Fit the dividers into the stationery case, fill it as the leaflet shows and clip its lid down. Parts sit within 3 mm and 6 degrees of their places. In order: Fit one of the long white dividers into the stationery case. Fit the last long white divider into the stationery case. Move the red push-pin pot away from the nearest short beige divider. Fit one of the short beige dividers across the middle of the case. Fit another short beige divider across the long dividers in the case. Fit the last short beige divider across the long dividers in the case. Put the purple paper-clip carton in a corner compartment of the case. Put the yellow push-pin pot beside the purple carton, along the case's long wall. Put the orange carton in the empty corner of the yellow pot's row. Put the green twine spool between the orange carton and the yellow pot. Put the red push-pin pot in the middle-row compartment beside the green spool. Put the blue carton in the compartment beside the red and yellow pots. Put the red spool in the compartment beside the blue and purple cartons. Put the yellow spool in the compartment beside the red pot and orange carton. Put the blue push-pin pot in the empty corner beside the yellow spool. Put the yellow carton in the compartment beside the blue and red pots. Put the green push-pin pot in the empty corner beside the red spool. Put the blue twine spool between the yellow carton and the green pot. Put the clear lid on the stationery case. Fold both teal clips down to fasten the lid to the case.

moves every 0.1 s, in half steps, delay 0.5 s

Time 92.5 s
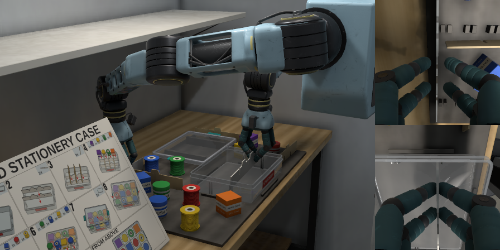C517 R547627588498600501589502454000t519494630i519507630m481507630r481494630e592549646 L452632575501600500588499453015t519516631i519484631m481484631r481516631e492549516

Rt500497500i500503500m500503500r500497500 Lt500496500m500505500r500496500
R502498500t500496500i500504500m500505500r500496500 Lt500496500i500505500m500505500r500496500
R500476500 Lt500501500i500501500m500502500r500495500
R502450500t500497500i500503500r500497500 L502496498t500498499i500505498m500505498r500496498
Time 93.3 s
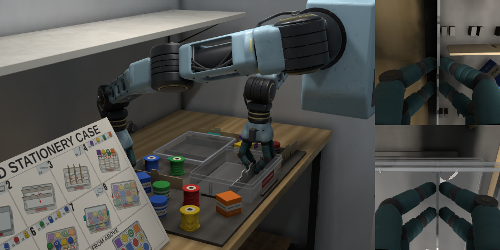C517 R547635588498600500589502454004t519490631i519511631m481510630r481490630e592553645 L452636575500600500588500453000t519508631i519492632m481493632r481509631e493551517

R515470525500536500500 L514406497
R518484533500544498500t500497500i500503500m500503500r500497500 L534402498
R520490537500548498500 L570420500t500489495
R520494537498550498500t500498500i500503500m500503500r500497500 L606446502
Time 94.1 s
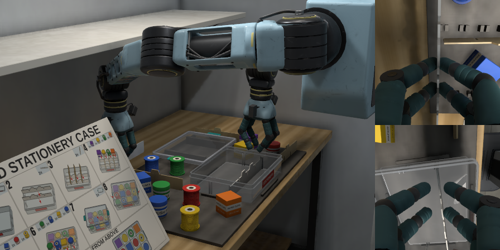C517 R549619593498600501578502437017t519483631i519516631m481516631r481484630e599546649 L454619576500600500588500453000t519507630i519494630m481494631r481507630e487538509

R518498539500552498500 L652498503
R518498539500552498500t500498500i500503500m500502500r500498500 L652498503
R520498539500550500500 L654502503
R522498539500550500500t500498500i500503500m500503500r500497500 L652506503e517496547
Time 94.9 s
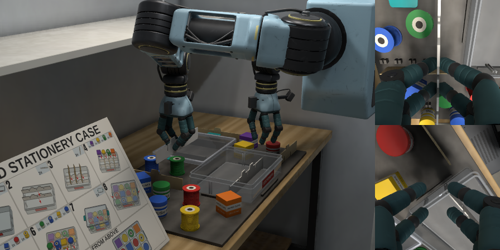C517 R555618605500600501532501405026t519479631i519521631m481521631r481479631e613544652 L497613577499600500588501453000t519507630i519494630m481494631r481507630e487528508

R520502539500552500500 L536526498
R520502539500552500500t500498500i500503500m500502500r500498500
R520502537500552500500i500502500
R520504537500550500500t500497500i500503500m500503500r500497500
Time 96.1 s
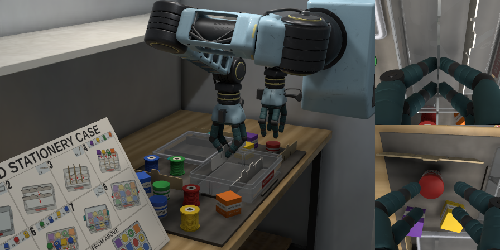C517 R564620624500600500451500413039t519472631i519528631m481528631r481472631e633543651 L526619578500600500588500453000t519507630i519494630m481494631r481507630e492530519

L496516500t500492497i500513494m500514493r500486493
L496524500t500493498i500512495m500512494r500487494
R500502498 L498528498i500510495m500511494r500489494
R500514496 L500530498t500494497i500510495m500511495r500489495
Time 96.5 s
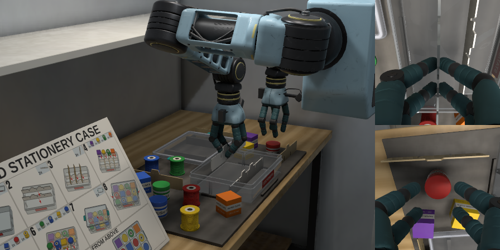C517 R564620626500600500446500416040t519472631i519528631m481528631r481472631e633542651 L526619578500600500588500453000t519507630i519494630m481494631r481507630e491530519

R500530496 L500530498t500494497m500510495r500490495
R500540496 L500530498i500509496
R500544496 L502530496t500495498r500491496
R502538496e484508501 L500536496m500509496
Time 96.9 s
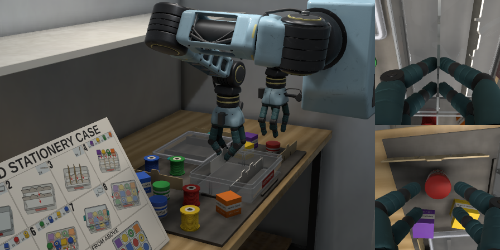C517 R564620626500600500446500416040t519472631i519528631m481528631r481472631e633542651 L526622578499600500588501453000t519507631i519494631m481494631r481507630e492532519

R502528498t500505500i500495500m500496500r500504500 L500540498
R502518498 L500538498
R500510498500500500500i500495500m500496500r500504500 L502532498t500496498i500506497m500507497r500493497
Rt500505500i500495500m500496500r500504500 L502522498t500499499i500502499m500502499r500498499
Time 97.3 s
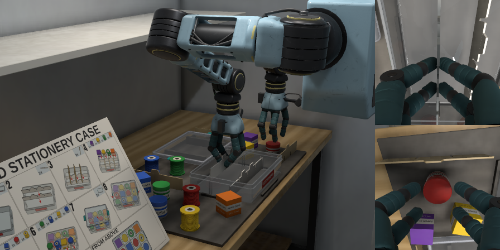C517 R564625625500600500446500416040t519472631i519528631m481528631r481472631e632544651 L526627578499600500588501453000t519508630i519494631m481494631r481508630e492535520

Ri500495500m500496500r500504500 L502514496t500501500i500499500m500499500r500501500
Rt500504500i500495500m500496500r500504500 Lt500503500i500497500m500497500r500503500
R500496498t500499500i500499500m500496500r500504500 L500498498t500505500i500496500m500496500r500504500
R500484498t500502500i500497499m500498500r500502500 L500476498t500504500i500496500m500496500e500480502
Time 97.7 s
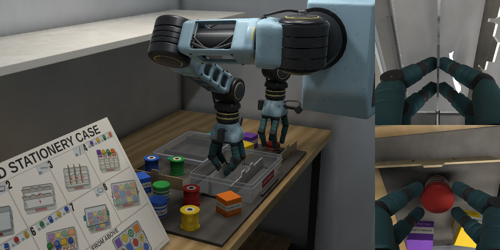C517 R565629625500600500446500416031t519477631i519524631m481525631r481475631e630545651 L526633578499600500588501453000t519508630i519494631m481494631r481508630e493539522

R500468498t500505498i500492497m500494498r500506498 L498450498i500496500m500496500
R502442498 L498426498i500497500m500497500r500502500
R502422496 L496416496500502500500
R500410498t500504499 L488428493500512500500
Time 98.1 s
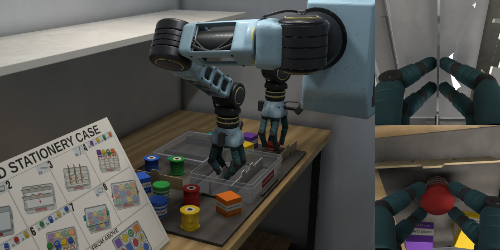C517 R564630625500600500446500416026t519479631i519521632m481522631r481478631e630545651 L526635578499600500588501453004t519511630i519491631m481491631r481510631e493540522

R500412500i500492498m500494498r500507498 L478450493500526500500i500499500m500499500
R497430510500512500500t500505499i500491498m500492498r500508498 L467472490500538500500
R495454520500526500500t500506499r500509498 L459484490500546500500
R492478530500538500500i500491497 L455490487500550500500
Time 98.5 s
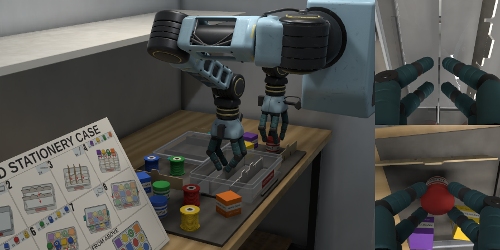C517 R565623625500600500446500416023t519480630i519520631m481521631r481479631e632542651 L525626578499600501588501453010t519513630i519487631m481487631r481513631e492534520

R492494534500544500500 L451494487500552500500i500501500m500501500r500499500
R492512528500534500500i500490497 L451494487500552500500i500500501m500500501r500500501e490494473
R497522518500522500500 L451496487500552500500i500500501m500500501e491496477
R500522506t500503499i500494498m500495498r500505498 L451496487500552502500t500500501i500499500m500499500r500501500e491492475
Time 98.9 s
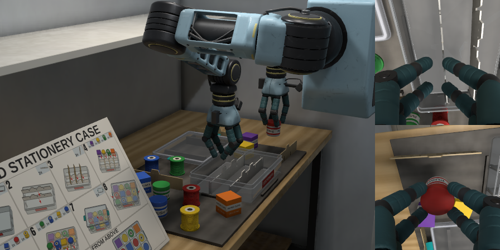C517 R564611627499600500442500419023t519480631i519520631m481520631r481479631e635539650 L521620577499600501579501439011t519513630i519486631m481486631r481513631e490530516

L451496487500552500500i500500499
L451498487500552500500m500500499
R500500498m500495499 L451498485498552500500
L451500485498552502500
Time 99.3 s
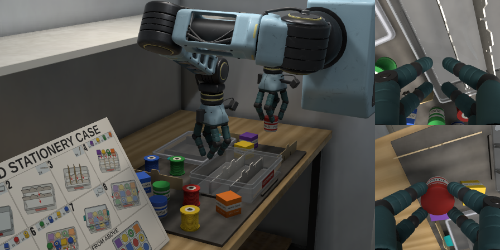C517 R563612632500600500427499431023t519481631i519520631m481521631r481480631e635540650 L513619576500600501558501419011t519513630i519486632m481486632r481513631e488530511

L451500487500554502500r500499500
L451500487500554500500
L451502487500554500500
L451502487500552500500
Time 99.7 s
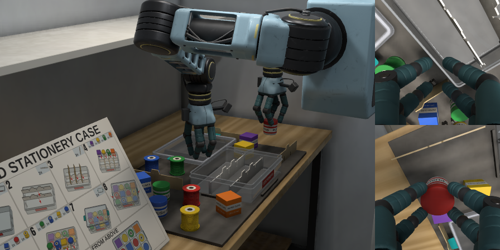C517 R563613632500600500426500433023t519480631i519520631m481521630r481479630e635540650 L505618574500600501533501406011t519513631i519486631m481486631r481514631e487530507

L451504487500552502500e497504488
L451504487500552502500e497504488
L451504487500552502500i500501500m500501500e498500492
Re492494502 L453504487500552500500
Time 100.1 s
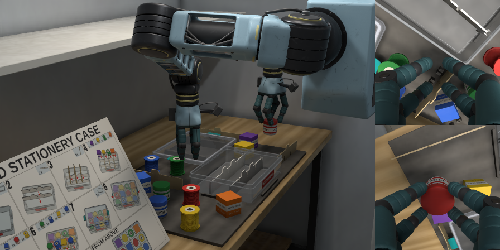C517 R563613632500600500426500433023t519480631i519520631m481521631r481479630e635540650 L498619572501600500504500400010t519513631i519486631m481486631r481513631e486531504

L457504487500548500500
L469502490500536500500
hold
hold
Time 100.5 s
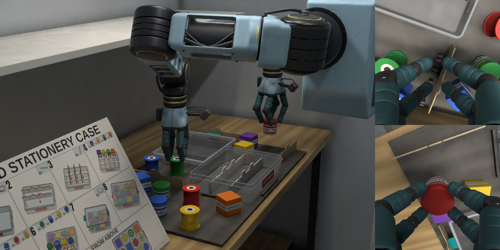C517 R563613632500600500426500433023t519480631i519520631m481521631r481479630e635540650 L490619571500600500476500403010t519513631i519486631m481486631r481513631e485531501

hold
hold
hold
R500516496
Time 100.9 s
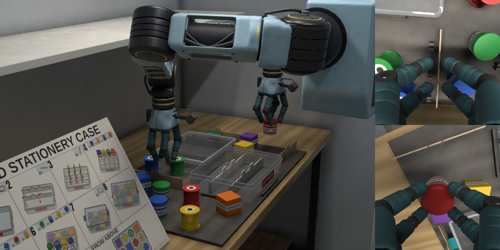C517 R563613632500600500426500433023t519480631i519520631m481521631r481479630e635539651 L484620569501600500456500410010t519513631i519487631m481487631r481513631e485531500

R500534496
R502552496
R502560498 L500498498
R502560498t499505498i500493498m500493498r500507498
R502556498i500492498r500508498
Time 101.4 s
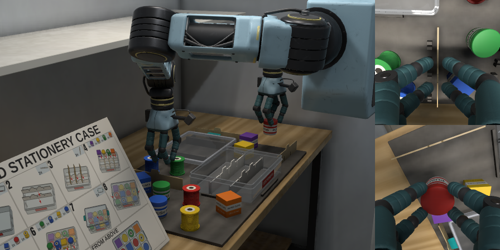C517 R563614632500600500426500433023t519480631i519520631m481521631r481479630e635539651 L484620569500600500455500411010t519513631i519487631m481487631r481513631e485532500

R502546498t500506498i501490497m501491497r501509497
R500532498t500504499i500493498m500493498r500506498
R500520498t500501500i500498500m500498500r500502500
R500510498t500499500i500501500m500501500r500499500
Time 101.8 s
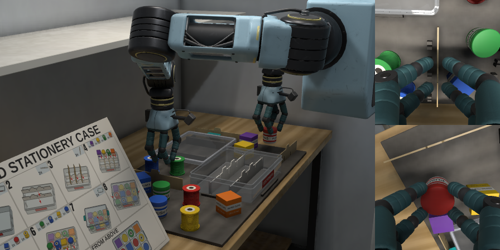C517 R563623632500600500426500433023t519480631i519520631m481521631r481479630e633542651 L484620569500600500455500411010t519513631i519487631m481487631r481513631e485531500

Rt500497500i500503500m500503500r500497500
R502498498t500497500i500503500m500503500r500497500
R502478498
R500458500m500499500r500500499
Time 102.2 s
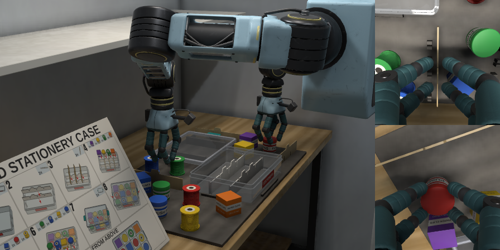C517 R563629632500600500426500433023t519480631i519520631m481521631r481479630e631544651 L483620569500600500455500411010t519513631i519487631m481487631r481513631e485531500

R487442509500496500500m500499500r500501500
R471440522500492500500i500499499m500500501r500500501
R449452541500486500500t500503499i500494498m500496499r500504499
R428468558500480500500t500504500i500496500m500496500r500503500
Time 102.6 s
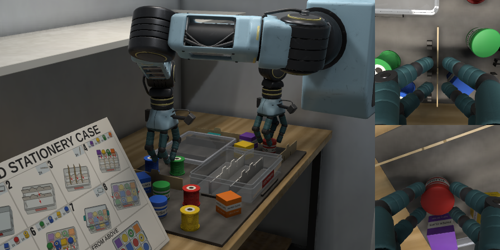C517 R563629632500600500426500433029t519477631i519523631m481524631r481476631e631544651 L483620569500600500455500411010t519513631i519487631m481487631r481513631e485531500

R418482567500476500500t500501500i500498500m500497499r500502500
R412490571502476500500t500503500i500494499m500493499r500506499
R412494573502476500500t500504501i500497501m500496501r500503501
R414498573502476500500i500496501m500497501r500503501e414502499
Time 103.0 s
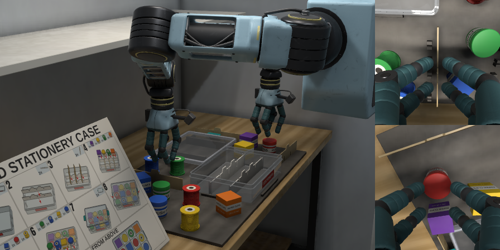C517 R559621635499600500428499430028t519477631i519522631m481523631r481477631e631542651 L484620569500600500455500411010t519513631i519487631m481487631r481513631e485531500

R414502571502476502500t500504501i500498501m500497501r500503501
R416506569502476502500t500504500i500497500m500497500r500504500
R428506560502478502500t500503499i500496499m500496499r500504499
R443506547502482502500t500506498i500491497m500491497r500508497
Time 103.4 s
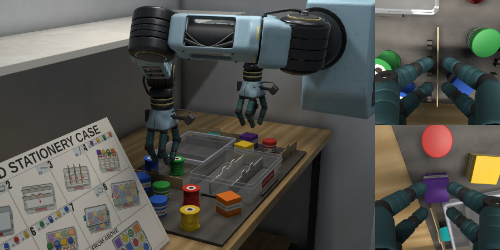C517 R546619646500600499438500422019t519481631i519517630m481517630r481482630e620543652 L483620569500600500455500411010t519513631i519487631m481487631r481513631e485531500

R464504530t500502499i500498499m500498499r500502499
Rt500504499i500495498m500495498r500505498
Rt500498501i500503502m500503502r500498502
hold
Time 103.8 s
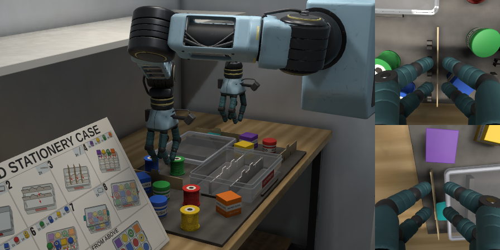C517 R533619657500600499449499414012t519486631i519514631m481514631r481485631e606544651 L483620569500600500455500411010t519513631i519487631m481487631r481513631e485531500

hold
hold
Ri500501500m500501500
hold
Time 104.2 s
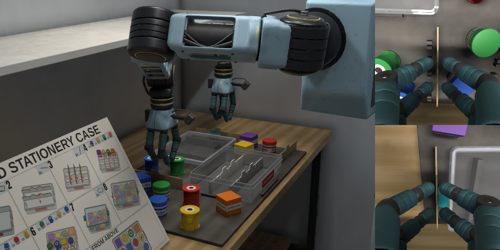C517 R528620661500600499453499412003t519490630i519509629m481509629r481490629e602545650 L483620569500600500455500411010t519513631i519487631m481487631r481513631e485531500

R502498498
hold
R502498500
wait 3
R502518496
R502536496500500498500
R502552496
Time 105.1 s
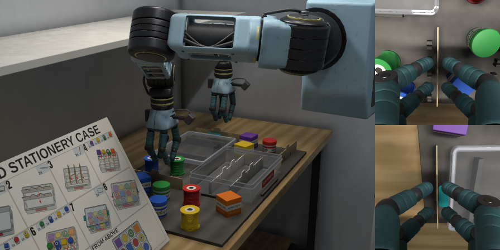C517 R528620662499600500453500412009t519487631i519513631m481513631r481487631e602545650 L483620569500600500455500411010t519513631i519487631m481487631r481513631e485531500

R502554498
R502548498
R502536498t500505500i500495500m500495500r500506500
R502522498
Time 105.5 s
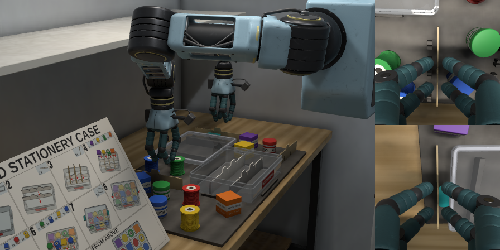C517 R528622662500600500453500412009t519487631i519513631m481513631r481487631e601546650 L483620569500600500455500411010t519513631i519487631m481487631r481513631e485531500

R502512498t500505500i500495500m500495500r500506500
Rt500505500i500495500m500495500r500506500
Rt500502499i500496498m500496498r500505498
Rt500506496i500489494m500489494r500511494
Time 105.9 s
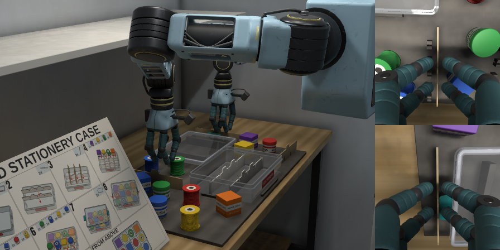C517 R528630662501600500453500412008t519488631i519512631m481512631r481488631e599549649 L483620569500600500455500411010t519513631i519487631m481487631r481513631e485531500

Rt500510494i500482490m500482490r500518490
Rt500511494i500482490m500482490r500518489
R502496498r500518490
R502484498
